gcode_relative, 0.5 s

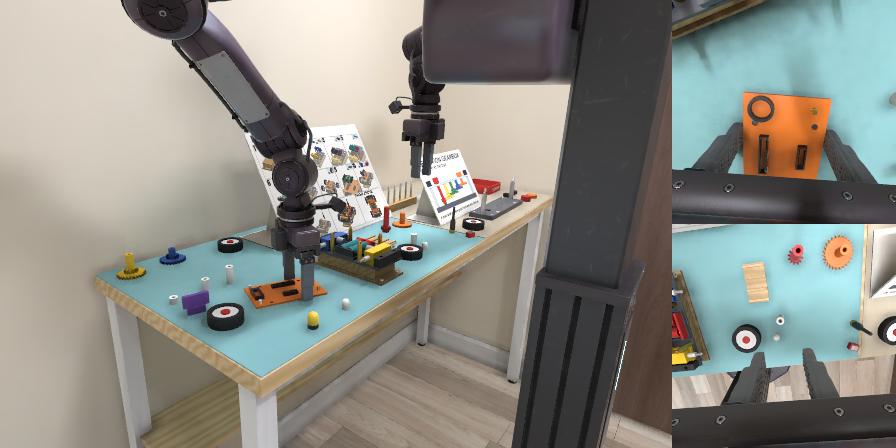R 298 -221 182, 0 0 -100, -3 -100 0, 38. L 338 154 13, 0 0 -100, -91 41 0, 83. Base. Camera -202 695 364, 61 -74 -29, -77 -64 1

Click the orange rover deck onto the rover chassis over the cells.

T1 G91 G1 X0.0 Y0.0 Z0.0 A0.0 B0.0 C0.0 S37.9
T2 G91 G1 X0.1 Y-0.8 Z28.8 A0.3 B-0.3 C2.0 S71.9
